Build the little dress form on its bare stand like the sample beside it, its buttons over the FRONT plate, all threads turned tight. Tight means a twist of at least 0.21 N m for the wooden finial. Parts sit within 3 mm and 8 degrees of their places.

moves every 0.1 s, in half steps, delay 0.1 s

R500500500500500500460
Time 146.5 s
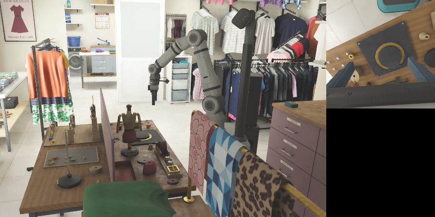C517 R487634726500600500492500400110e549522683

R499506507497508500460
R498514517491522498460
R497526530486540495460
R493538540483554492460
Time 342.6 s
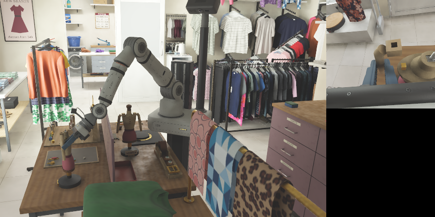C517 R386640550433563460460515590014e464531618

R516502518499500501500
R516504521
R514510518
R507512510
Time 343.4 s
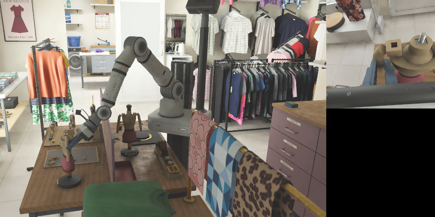C517 R390643554433563460460515590014e464531618

R500508500
hold
hold
hold
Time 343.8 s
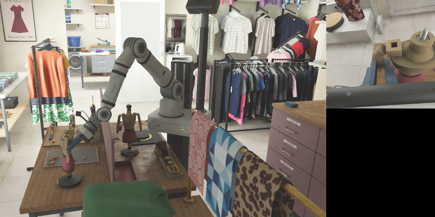C517 R390645554433563460461515591014e464532618

R500506500
R500514500
R500516500
R500514500
hold
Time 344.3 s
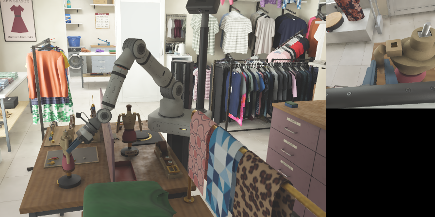C517 R390647554433562460461515591014e463534617

hold
hold
R501504501499500499510
R501504501499500499509
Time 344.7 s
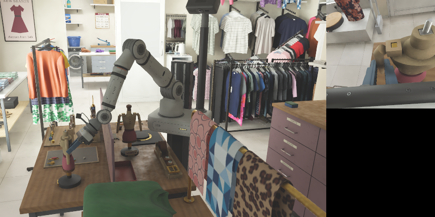C517 R390648554433562460460515591019e463534616

hold
hold
hold
hold
R513484509
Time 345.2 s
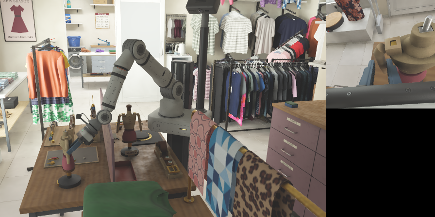C517 R390648554433562460460515591023e463534616

R531470520501500499500
R543450539500504494500
R546440559498510490533
R529438589494522486500
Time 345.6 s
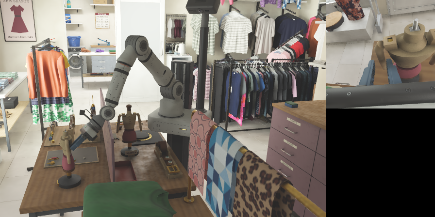C517 R396641559434564461462516591023e469524623

R511444613491534486500
R497456628490542488500
R494464633490544491500
R497468636491546495500
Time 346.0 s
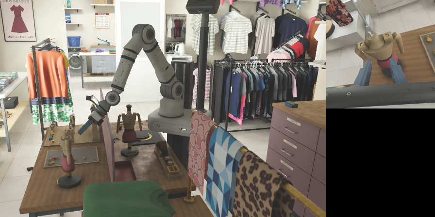C517 R398630582432568473487525596046e476513638

R499470637493548496500
R500472639493550496500
R500474639493550499500
R503474641494552500500
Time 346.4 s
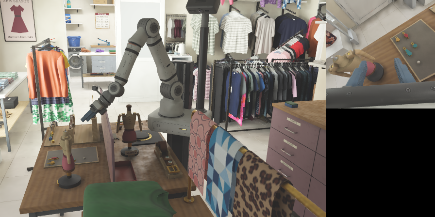C517 R398624610428569492519531593056e481506649

R506476641496552502500
R510476640496552502500
R512476641496554502500
R515478641497554503500
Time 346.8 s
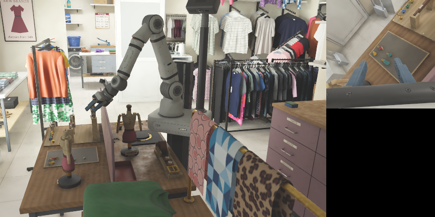C517 R399619639428568515550535579056e487502659

R517480641497554503500
R523484641499554501500
R526486640499556501500
R530494639500556500500
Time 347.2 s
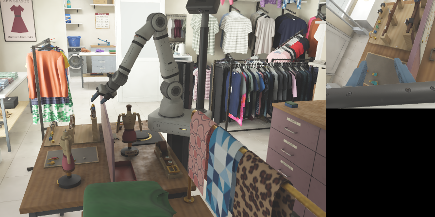C517 R403615667438568538575538555056e491500666

R534502637499554499500
R538514636500550494500
R541524633500546492500
R541538627500542489500
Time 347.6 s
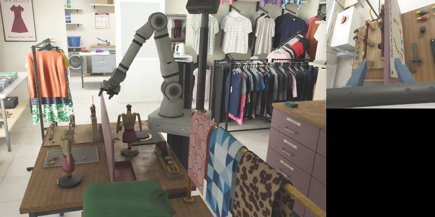C517 R410616695456570557590537524056e489500671

R541550621498538487500
R538562616496530483500
R533572612495524482500
R526582605492520482500
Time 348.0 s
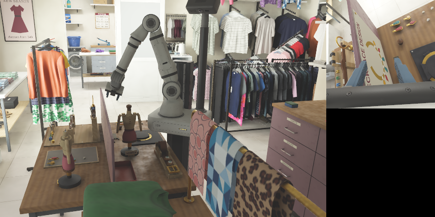C517 R418627719478575563596527501056e477504679

R520588600491514481500
R512596593489508482500
R507600587489504482500
R502606581489502485500
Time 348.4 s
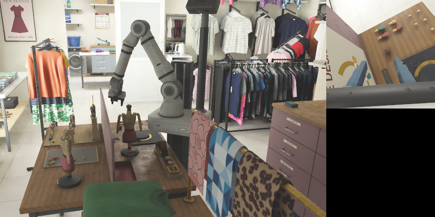C517 R421645739493581559599514491056e460515694

R499610572489500485500
R500608557490498488500
R499600543491498489500
R500576524493498493500
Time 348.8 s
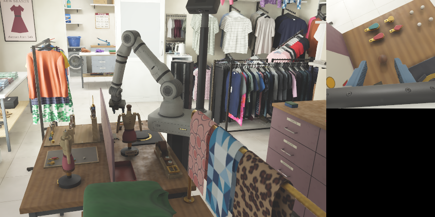C517 R421667752502585552600503491056e446532709

R500552511494498495500
R502524504
R500508500
hold
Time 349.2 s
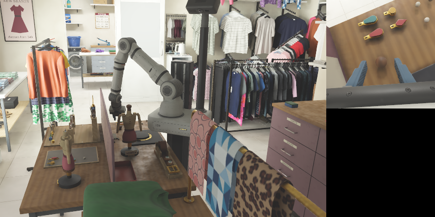C517 R421677755504587550600500492056e443537713

hold
R500512503
R502526507
R502542510
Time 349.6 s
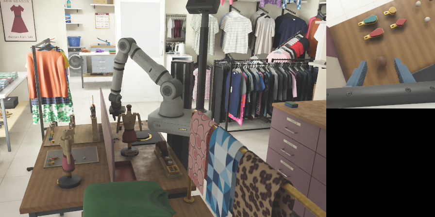C517 R421678755504587550600500492056e442539714

R499548510
R499548507
R500544506
R502534504
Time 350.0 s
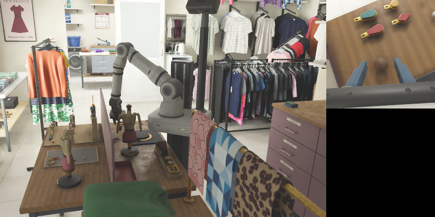C517 R421688757504587550600500492056e438548718

R500524503
hold
hold
R501500499
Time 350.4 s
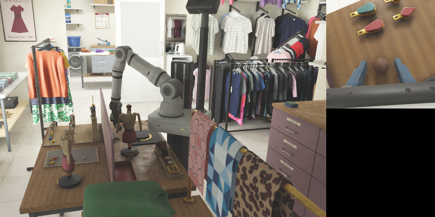C517 R421692757504587550600500492056e437551719

R501500499500500500460
R500500500500500500460
R500500500500500500460
hold
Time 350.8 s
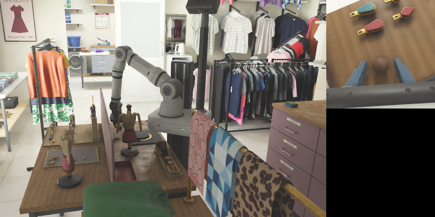C517 R421692757504587550600500492051e437551719

R500500500500500500460
R500498500500500500463
hold
R500500500
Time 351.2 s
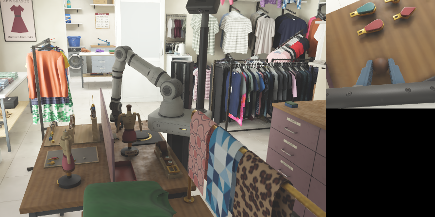C517 R421692757504587550600500492030e437551719

R500494500
R500480500
R500460500
R500440500
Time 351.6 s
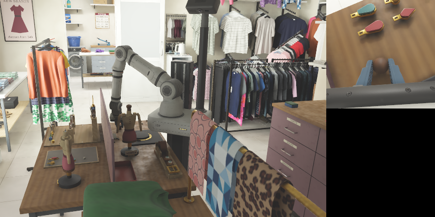C517 R421690757504587550600500492030e438547718

R500444500
R500468500
hold
hold
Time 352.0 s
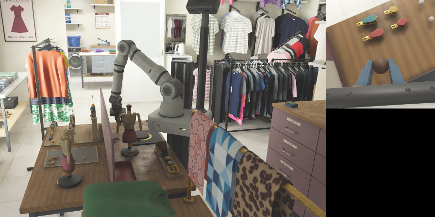C517 R421681757504587550600500492030e442541716

hold
R501478496501500501500
R501454490504498501500
R504426469507494498500
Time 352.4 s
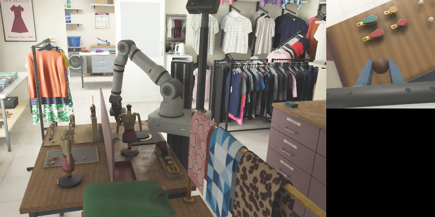C517 R421678757504586550600500492030e444537714

R508408447507490495500
R510400427505486491500
R513402414505482488500
R513408406505478488500
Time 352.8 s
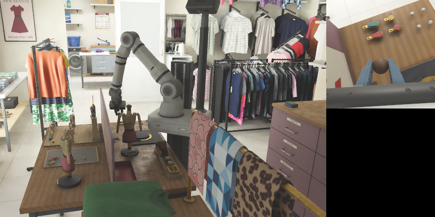C517 R423660745503584554600497500030e453521699

R511412402504478490500
R508414399504476490500
R504416398502474491500
R497422394501474493500
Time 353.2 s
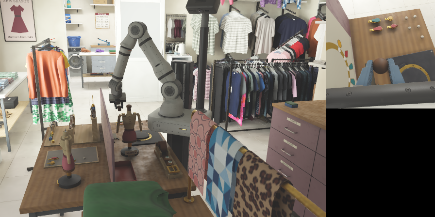C517 R425641725499582558598490516030e468508682

R490426390500472494500
R484428387498470496500
R481432385497470497500
R476438381494468497500
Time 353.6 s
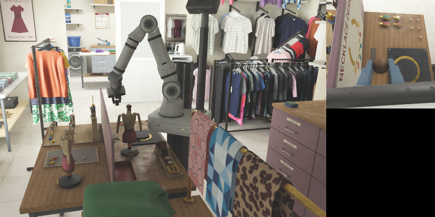C517 R424626703490582557592487536030e485501672

R474442378491464498500
R471450375490460496500
R469460371490458496500
R465472367488456495500
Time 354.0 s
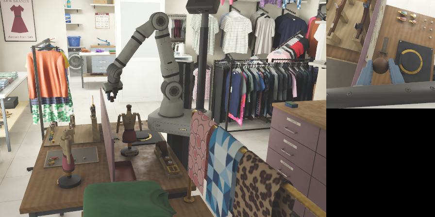C517 R419615678478585548580487559030e495499668

R460484363488454495500
R460492363488452495500
R461500362488452495500
R461504362490452496500
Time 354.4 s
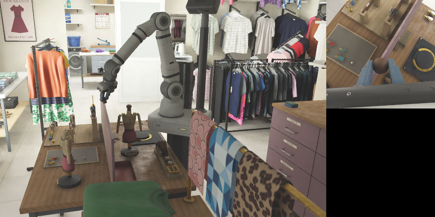C517 R412611650468589533556489582030e493500663

R461506362490450499500
R461508362490450499500
R463508360492452500500
R463510360493452502500
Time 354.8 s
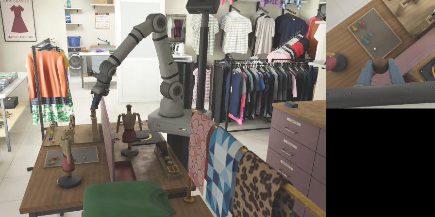C517 R405613622461591516525494597030e487503655

R466510360493452505500
R467510361492452506500
R467508361493452507500
R469508368495456509500
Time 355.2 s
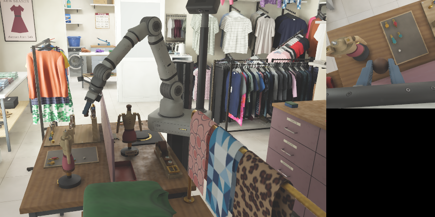C517 R399614594457590498492498600030e480508644

R474508381495460509500
R479506410495470509500
R485504440496480507500
R490502469496490504500
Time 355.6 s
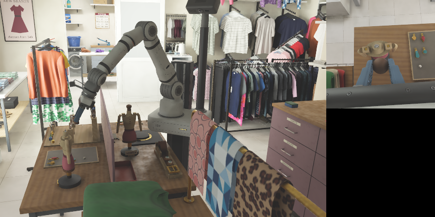C517 R395615572454587485468499595030e476513636

R497502489499496501500
hold
hold
R474500498
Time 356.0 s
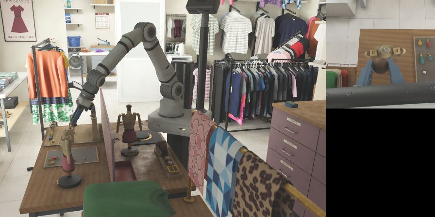C517 R394616570453587483465500594030e475514636

R452502499
R446508499
R457510499
R476510500
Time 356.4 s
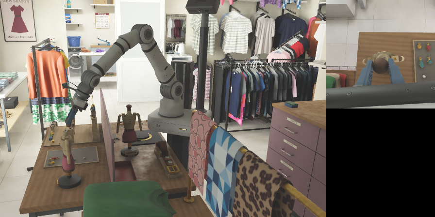C517 R386617569454587483465500594030e470517634

R490510499
R497510500
R500506500
R501506501
